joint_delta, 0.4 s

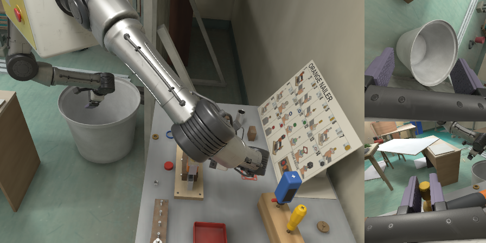R joints 8 70 -52 77 142 -112 41, 207 -452 233, -58 81 0, 81 58 0, 17. L joints -23 -4 -14 91 -44 -97 2, 161 237 -12, -25 65 -72, 38 75 54, 94. Torso joints 535. Base. Camera -253 -875 891, 50 54 -67, 78 -62 8

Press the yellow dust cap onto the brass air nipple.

R501498500497497500498483 B500500500
